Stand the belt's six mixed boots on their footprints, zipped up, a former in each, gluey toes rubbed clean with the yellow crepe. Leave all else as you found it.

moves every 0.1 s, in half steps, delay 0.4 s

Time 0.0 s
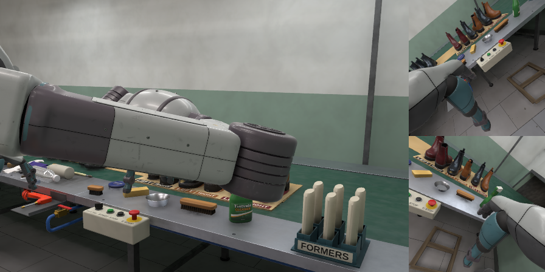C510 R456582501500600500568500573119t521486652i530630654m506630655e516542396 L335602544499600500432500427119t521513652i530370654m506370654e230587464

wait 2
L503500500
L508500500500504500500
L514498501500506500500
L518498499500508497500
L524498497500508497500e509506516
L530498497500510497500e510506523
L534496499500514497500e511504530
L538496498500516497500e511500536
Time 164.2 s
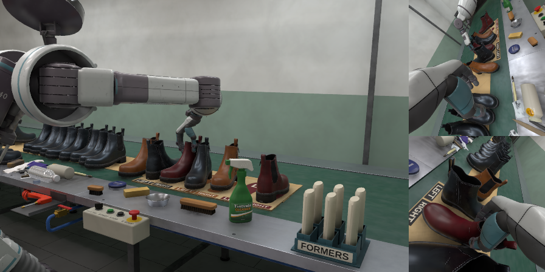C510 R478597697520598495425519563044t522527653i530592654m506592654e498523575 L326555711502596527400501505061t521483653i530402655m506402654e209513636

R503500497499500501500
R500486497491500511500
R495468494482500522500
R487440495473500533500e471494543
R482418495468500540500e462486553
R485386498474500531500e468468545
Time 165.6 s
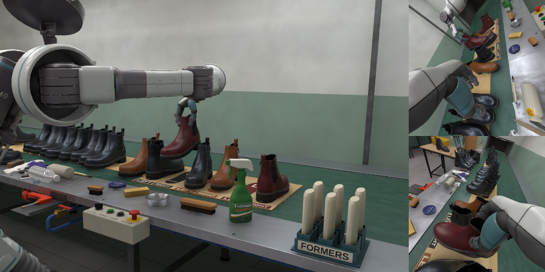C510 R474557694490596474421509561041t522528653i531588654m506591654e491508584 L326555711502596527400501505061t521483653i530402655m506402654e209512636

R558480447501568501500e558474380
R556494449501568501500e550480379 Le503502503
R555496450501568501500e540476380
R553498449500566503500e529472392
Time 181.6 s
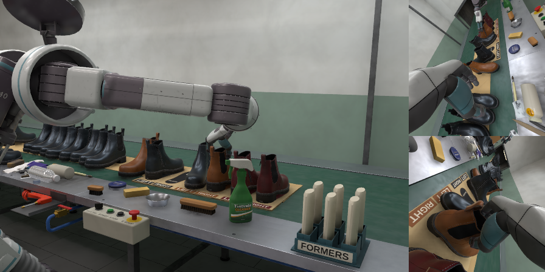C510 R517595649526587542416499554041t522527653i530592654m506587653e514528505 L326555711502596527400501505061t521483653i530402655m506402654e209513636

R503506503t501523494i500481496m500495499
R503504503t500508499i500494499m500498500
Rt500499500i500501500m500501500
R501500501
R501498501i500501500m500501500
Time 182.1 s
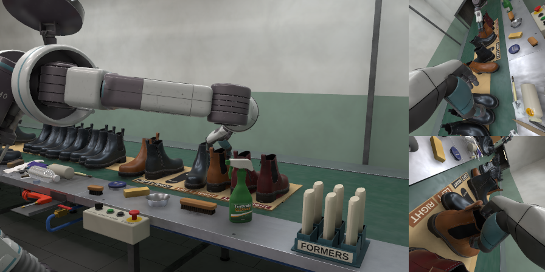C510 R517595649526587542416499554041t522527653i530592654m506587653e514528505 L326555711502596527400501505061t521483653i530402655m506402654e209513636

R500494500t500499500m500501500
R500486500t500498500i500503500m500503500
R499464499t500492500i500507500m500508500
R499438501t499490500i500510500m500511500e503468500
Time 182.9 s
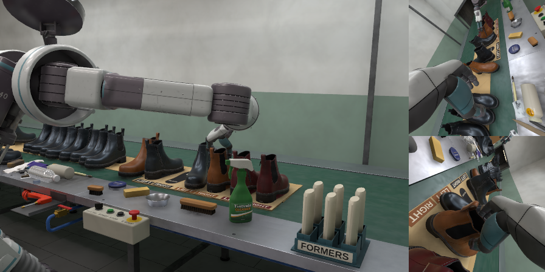C510 R517591649526587542416499554055t522521653i530598654m506593654e514525505 L327555711502596527400501505061t521483653i530402655m506402654e209513636

R425492611461480508500i500498500e480472683
R430504607461480508500e466480685
R441500586469484507500e460484655
R452502563476488506500e460492623
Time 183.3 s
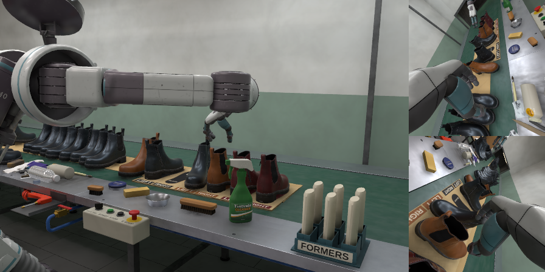C510 R512573656521591535413501549073t521511653i530606655m506604655e514516522 L326555711502596527400501505061t521483653i530402655m506402654e209513636

R467496544484492504500
R479500530490494501500
R489504515494496500500
hold
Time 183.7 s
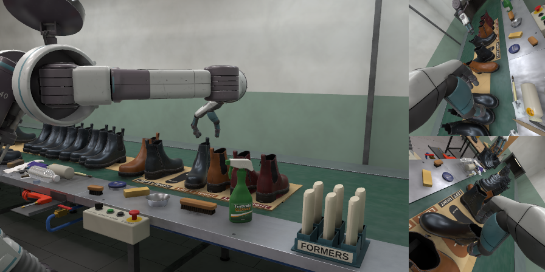C510 R498574676511598513407506535073t521511653i530605655m506604655e508513554 L326556712502596527400500505061t521483653i530402655m506402654e209513636

hold
hold
hold
hold
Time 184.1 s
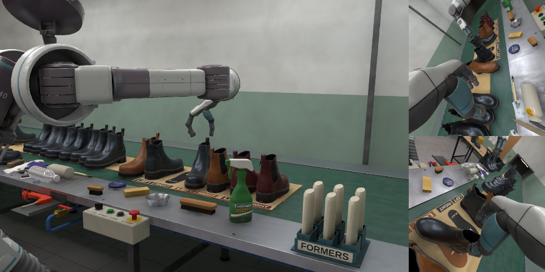C510 R494574681509599507405507531073t521511653i530605655m506604655e504513562 L326555711502596527400501505061t521483653i530402655m506402654e209512636

R501526501t500504500i500497500m500497500
R501554499t500508500i500493500m500493500
R501578499t500511500i500490500m500490500e500536500
R501582499t500512500i500489500m500489500e499534501
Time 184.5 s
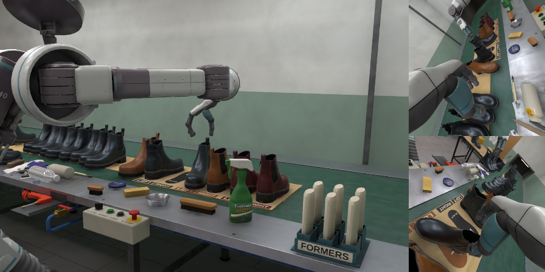C510 R494573681510599507405507531073t521511653i530605655m506604655e504513562 L326555711502596527400501505061t521483653i530402655m506402654e209512636

R500576497t500510500i500489500m500489500e498534504
R499560499t500509500i500489500m500489500e497530500
R499544499t500508500i500495500m500495500e497524500
R501528499t500497500i500495500m500500499e499514501
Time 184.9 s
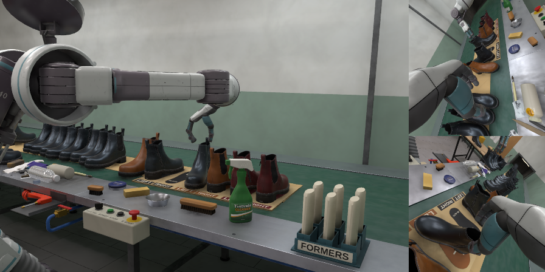C510 R494585681510599507405507531056t521519653i530597655m506596655e504519563 L326555711502596527400501505061t521483653i530402655m506402654e209513636

R501520499499500501500t501511498i500494498m500495498
Rt502524494i499486496m500490497
Rt504536490i499480494m500487496
Rt503534491m500488497
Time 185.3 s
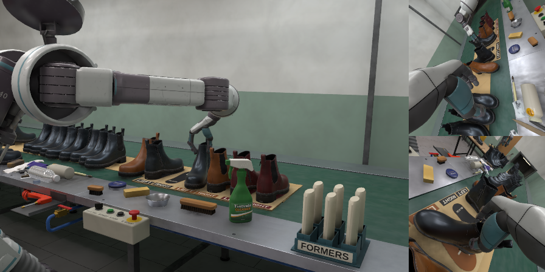C510 R494595680509599507405507531043t521525654i530586655m506589655e504524563 L326555711502596527400501505061t521483653i530402655m506402654e209512636

Rt503534491m500487497
Ri500480494
R501502501497502500500
R499488499487502504500
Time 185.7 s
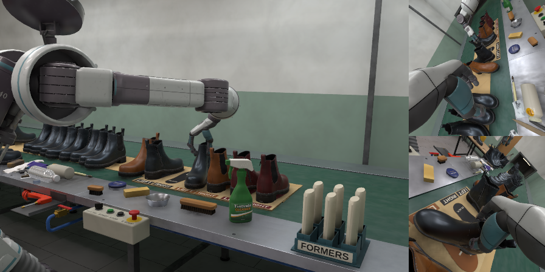C510 R494597680508599507405506531041t521525653i530585654m506589654e504525563 L326555711502596527400501505061t521483653i530402655m506402654e209513636

R496468496474500510500
R493438493460500518500
R491410490452500519500e452462590
R489382494464500514500e461444568
R493358498478500506500e476436539
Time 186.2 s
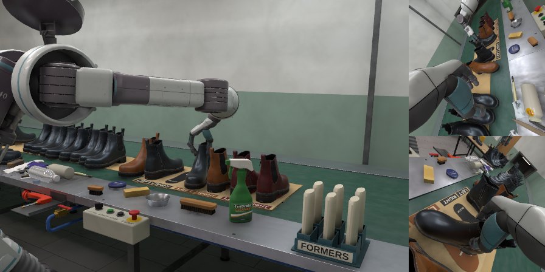C510 R494596679506600501405505531041t521526653i530585654m505589655e502524567 L327555711502596527400501505061t521483653i530402655m506402654e209513636

R499348499e487428515
R499354499496504501500e491428502
R497356500499514501500e500428492
R494366503499526501500e507432475
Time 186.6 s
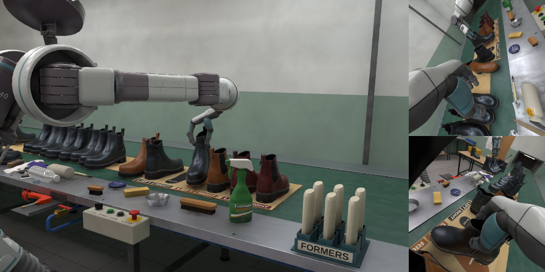C510 R492578677495597476405502530039t521526653i530584654m505589655e495515579 L327555712502596527400501505061t521483653i530402655m506402654e209513636

R491394502499544501500
R489432502499560501500
R489468499499568501500e544476411
R489486499501570501500e543476407
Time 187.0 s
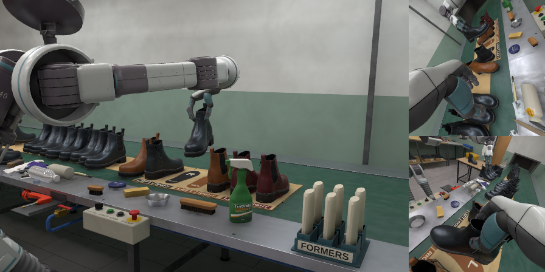C510 R491548677493596474407502536039t521526653i530584654m505589655e495500577 L327555711502596527400501505061t521483653i530402655m506402654e209513636

R486496499501570501500e537474407
R483496499503570503500e530468411
R483496499503570503500e522464420
R483496499501570501500e512452424
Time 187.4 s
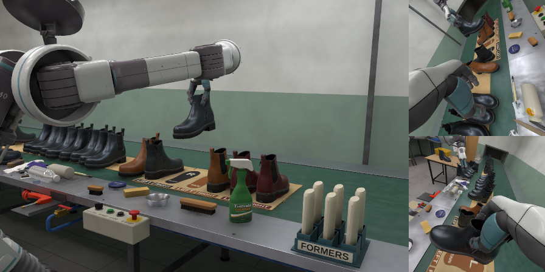C510 R488536677483596478429504570039t521526653i530584654m505589655e503493561 L326555711502596527400501505061t521483653i530402655m506402654e209513636

R483494499501568501500e502438436
R483498499501568501500e491428449
R483496499501568501500e478410458
R480494499501566501500e464398476
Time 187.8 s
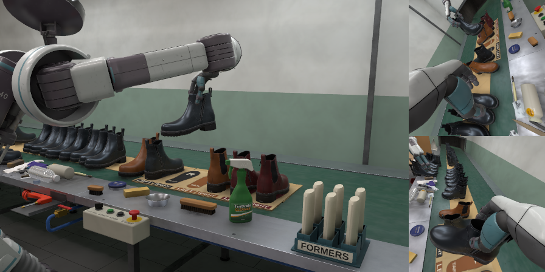C510 R485535678474596489471503596039t521526653i530584654m505589655e507485545 L326555711502596527400501505061t521483653i530402655m506402654e209512636

R479494500501564501500e452392492
R479496500500562500500
R482496501500562500500t503533490i499482495m501486495e448414515
R483498499500560500500e468456518
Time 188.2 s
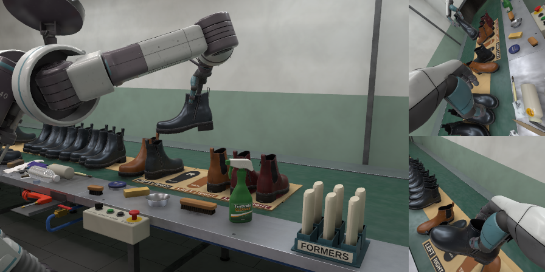C510 R482535679472596502520504598039t521526653i530584654m505589655e502468537 L327555711502596527400501505061t521483653i530402655m506402654e209513636

R482500501500562500500e488492525
R483504502499564499500e501520537
R480502505499568499500e505532550
R479502503500568500500e496530564
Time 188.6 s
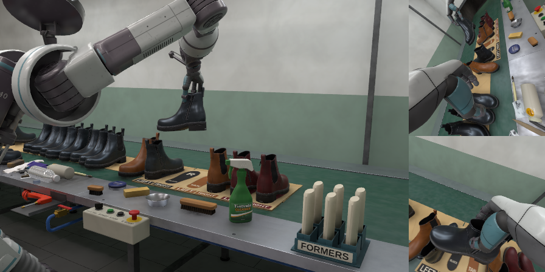C510 R478535679475596514560504580039t521527653i530584654m505588655e493451539 L326555711502596527400501505061t521483653i530402655m506402654e209512636

R477502505500568500500e490528569
R477500505499568501500e474512578
R477502505497570500500
R477500505497570500500
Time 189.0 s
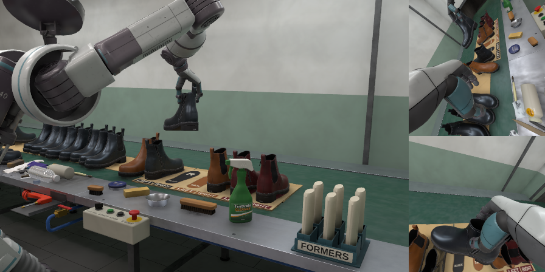C510 R475535680484596524590504544039t521527653i530584654m505589655e493456548 L327555711502596527400500505061t521483653i530402655m506402654e209513636

R477516505497570500500e445496588
R477542505500568500500e449512590
R481576503499558499500e462536586
R489610502497540500500e480556573
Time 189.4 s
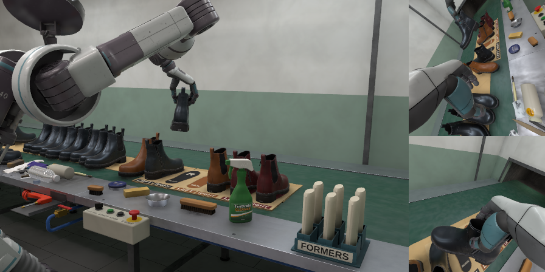C510 R471536681497596529600504496039t521527653i530584654m505589654e487457564 L327555711502596527400500505061t521483653i530402655m506402654e209513636

R494628503497522500500e493566558
R497624500500508500500e502560538
R499602499e513566526
R499580496e523572514
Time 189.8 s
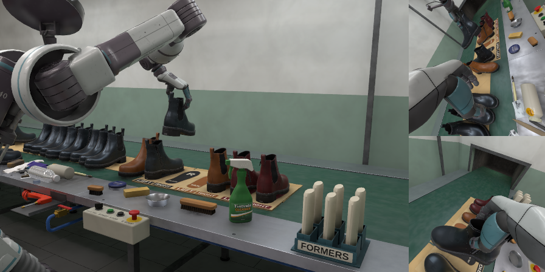C510 R467546682509596527589504454039t521527653i530584654m505589654e479463581 L326555711502596527400501505061t521483653i530402655m506402654e209513636

R499560496e521562508
R499540499e510538508
R500522500e501518507
R499506499e498504504
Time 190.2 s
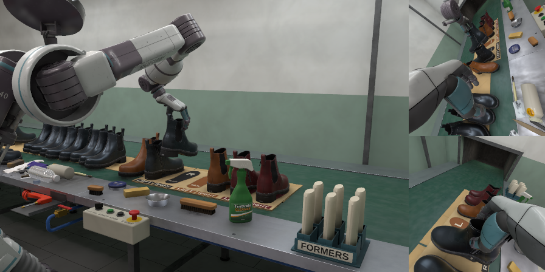C510 R467571682511596525586504448039t521527653i530584654m505589654e482477587 L327555711502596527400501505061t521483653i530402655m506402654e209513636

hold
R499496499
Rt502532491m501487496
R500506500504498496500
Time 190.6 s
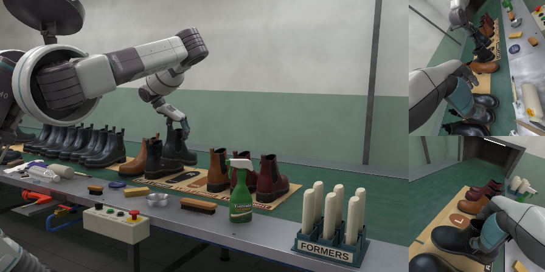C510 R467579682511596525586504448039t521527653i529584654m505589654e483482588 L327555711502596527400501505061t521483653i530402655m506402654e209513636

R496524501511498485500e504530507
R492546500512498478500e508568517
R492566500511498479500e516598512
R496564501509498486500e523608501
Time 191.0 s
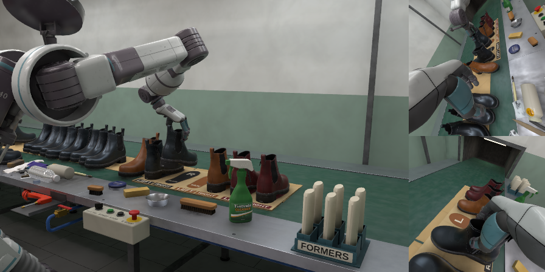C510 R467579682511596526586504449039t521527653i529584654m505589655e483482588 L327555711502596527400501505061t521483653i530402655m506402654e209513636

R497556497e520592495
R501532499
R500518500
R499514499
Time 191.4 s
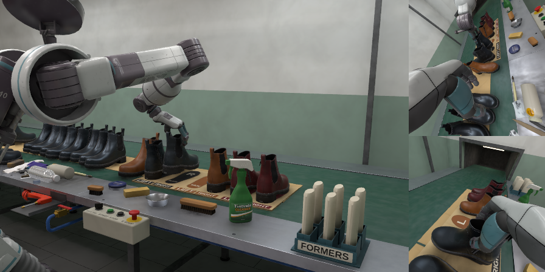C510 R466589682523592532587496450039t520527653i529584654m505589655e486500591 L326555711502596527400501505061t521483653i530402655m506402654e209512636

hold
R500506500
hold
hold
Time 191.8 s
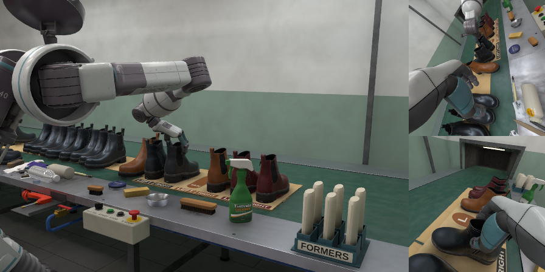C510 R466596682524591534587496450039t520527653i529584654m505589655e487507590 L326555711502596527400501505061t521483653i530402655m506402654e209512636

Rt502518496i500490497m501492498
Rt500502500i500499500m500499500
R500504500t500499500i500501500m500501500
R501500501
R500496500t500500499i500501500m500501500
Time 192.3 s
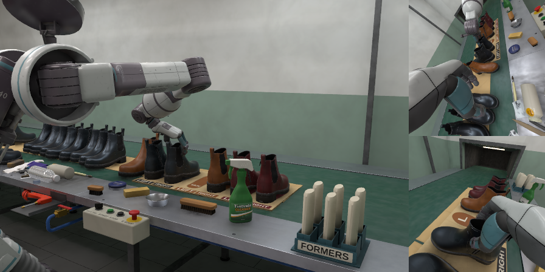C510 R466596682524591534587496450040t520526653i530585654m506590655e487507590 L326555711502596527400501505061t521483653i530402655m506402654e209512636

R500488500t500499500
R500466500t500496500i500504500m500504500
R500440500t501493500i500509500m500507499e502462493
R499410501499496501500t501492500i500512500m500510499e503442486
R494394505496488501500t501491500i500512500m500510500e502434485
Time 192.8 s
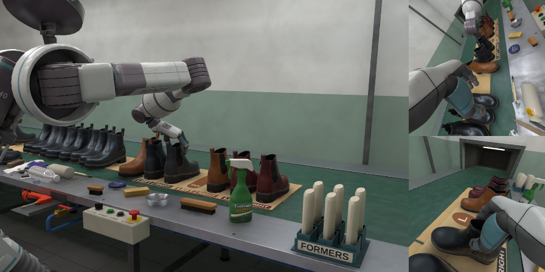C510 R466595682524591534587496450044t520524653i530587654m505591655e487507590 L326555711502596527400501505061t521483653i530402655m506402654e209512636

R485418516492468500500t501492500i500510500m500508500e502440485
R475462526485448498500t501495500m500504500e502456485
R472484534485436498500e502468487
R470502533483434499500e508478482
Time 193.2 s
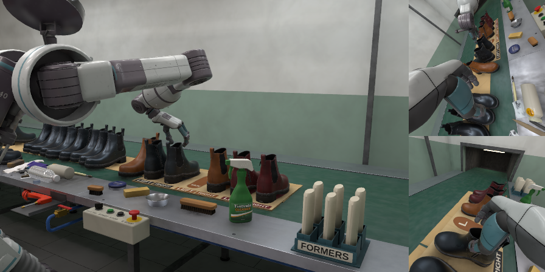C510 R466578683522591534588496453063t521516653i530598655m505601654e488496587 L326555711502596527400501505061t521483653i530402655m506402654e209513636

R470504533483434499500e509480481
R469502534483434499500e509488483
R469496537483434499500e509488483
R469504534483432499500e509496486
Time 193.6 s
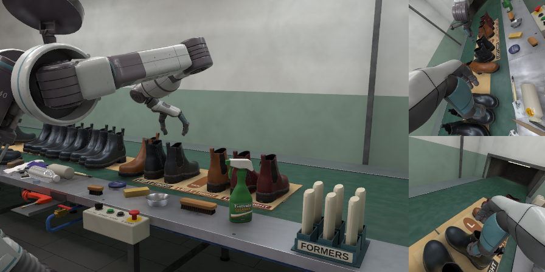C510 R460573689510595530599492493073t521511653i530604655m505605654e488489584 L326555711502596527400501505061t521483653i530402655m506402654e209512636

R469504534483432499500e509496486
R469502537486434499500e505498493
R467504535486434497500e501502499
R466504534489434494500e500500500
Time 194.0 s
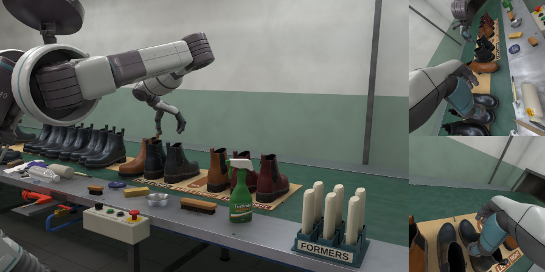C510 R453574695499598519591493540073t521511653i530604655m505605654e489486582 L326555711502596527400501505061t521483653i530402655m506402654e209513636

R464502535490432492500e495502507
R464502535493432490500e492506512
R463504534495434488500e491506514
R463502534496434487500e491506514
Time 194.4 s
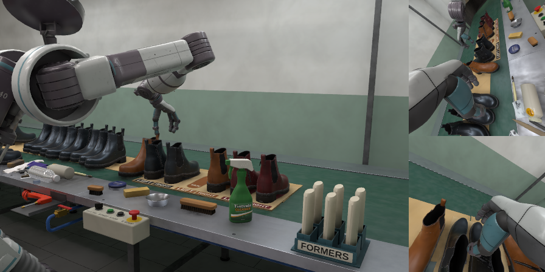C510 R446574702497600506563497578073t521511653i530604655m505605654e489486582 L326555711502596527400501505061t521483653i530402655m506402654e209513636

R463502534499434487500e489510518
R465504532501434486500e488512519
R465506532502434485500
R465506532502434485500
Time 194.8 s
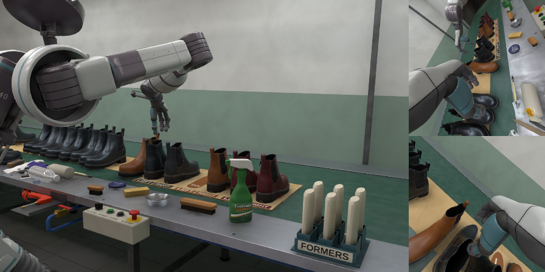C510 R439574709504600501520499598073t521511653i530604655m505605654e487486585 L326555711502596527400501505061t521483653i530402655m506402654e209513636

R463504531502434485500
R465504530499436484500
R469506525499442484500
R473504524501448486500e483542526
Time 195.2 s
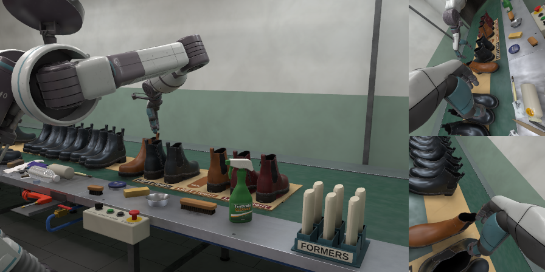C510 R432574716514599505473499596073t521511653i530604655m505605654e484489590 L326555711502596527400501505061t521483653i530402655m506402654e209512636

R478504520501456489500e483536523
R482502516500464492500e485528519
R485502511500476494500
R493500507500486497500
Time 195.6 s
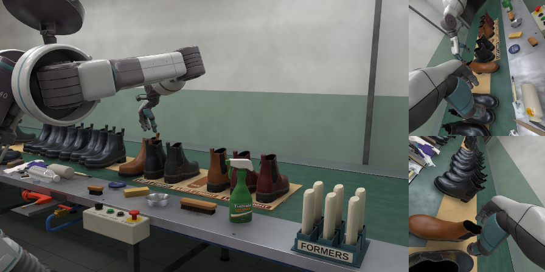C510 R426575722521597512436504576073t521511653i530604655m505605654e481498596 L326555711502596527400501505061t521483653i530402655m506402654e209512636

R497500503500492497500
hold
R500500500500500500500
hold
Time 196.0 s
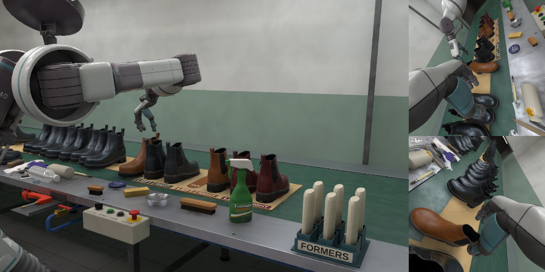C510 R423575725522596517422507562073t521511653i530604655m505605654e478503599 L326555711502596527400501505061t521483653i530402655m506402654e209513636

R500504500t500504500i500498500m500498500
R499524501t500508500i500495500m500495500
R497550500500498500500t500510500i500491500m500492500
R497576500t500511500i500489500m500490500e498540504
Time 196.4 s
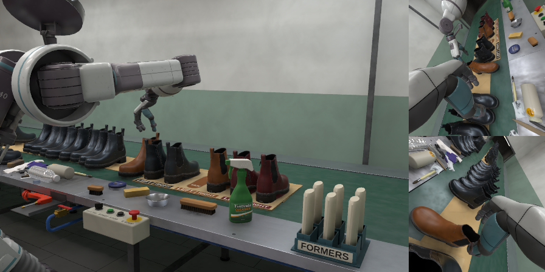C510 R423575725523596517421508561073t521511653i530604655m505605654e478503599 L326555711502596527400501505061t521483653i530402655m506402654e209513636

R499584499501498499500t500510500i500489500m500489500e498542504
R499576499503498500500t500509500i500489500m500489500e498540504
R499562499t500508500i500499500m500493500e497534506
R501544499500498500500t500499500i500499500m501501500
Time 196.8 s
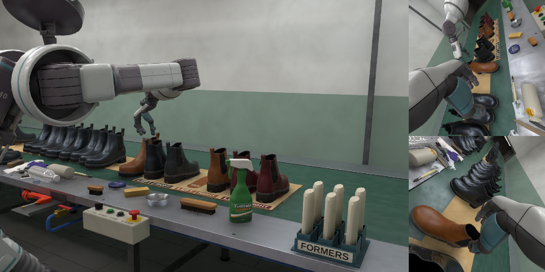C510 R422584725522596517421508561055t522521653i530596655m505597654e478509600 L326555711502596527400501505061t521483653i530402655m506402654e209513636

R503534497t501512497i500492498m501497498
R503518500t503524494i500482496m501492497
Rt503530491i500478494m500490497
Rt503530492
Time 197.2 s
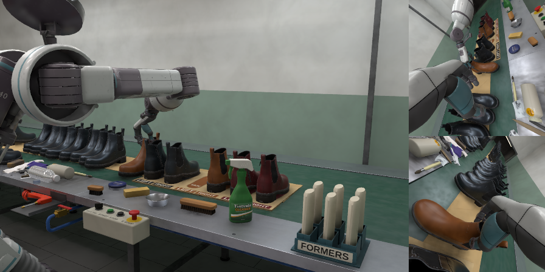C510 R422597725522596518420507560045t521526653i530591655m505592655e477516601 L326555711502596527400501505061t521483653i530402655m506402654e209513636

Rt503532491i500477494m500488497
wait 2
R499494490488500508500
R492478480476500519500
R486456470465500530500
R480432467457500533500e485506511
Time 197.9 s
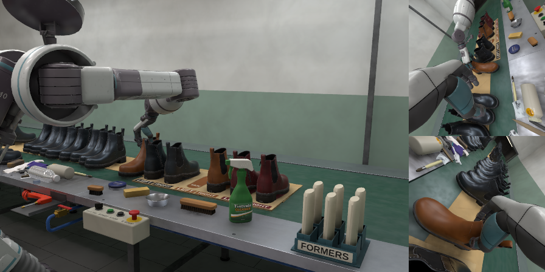C510 R422598725522596518420507560042t521527653i530589654m506591654e477517601 L326555711502596527400501505061t521483653i530402655m506402654e209513636

R480402469459502532500e481482518
R483374478469502525500e487462512
R491356490484500515500e491442508
R496352496t505533491e494430503
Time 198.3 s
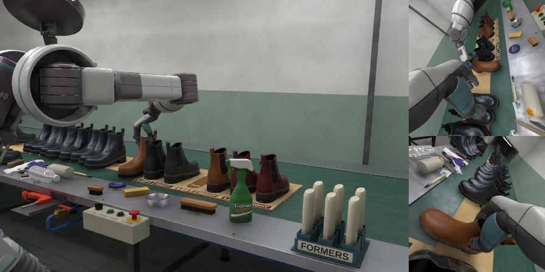C510 R419591718504600497419505558041t521527653i531588654m505590654e476520602 L327555711502596527400501505061t521483653i530402655m506402654e209513636

R503350497499504501500e499422496
R510356493499514501500e508420485
R528372483499532501500e532418458
R547396471499550501500e551416432 Le500500500
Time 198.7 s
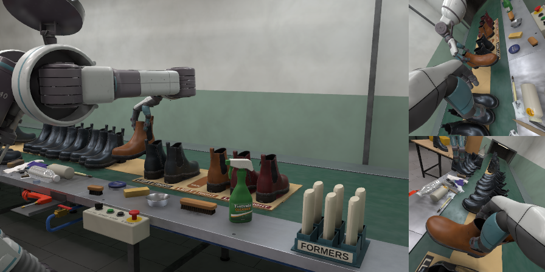C510 R416565715493598484418503558041t521527653i531587654m505590654e475510603 L326555711502596527400501505061t521483653i530402655m506402654e209513636

R561434463499562501500e564422410
R563468459500568503500e561428404
R561488458500568503500e550426406
R560492459501568501500e534416410
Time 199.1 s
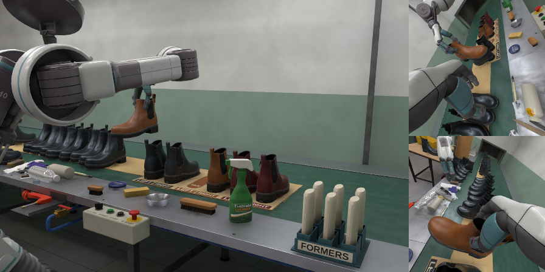C510 R421540712490598485432504573041t522527653i531588654m505590654e480493595 L326555712502596527400501505061t521483653i530402655m506402654e209512636

R558494460501568501500e518412419
R557494459500570503500e502408428
R559492457500570503500e489406437
R560492459500570500500e481414447
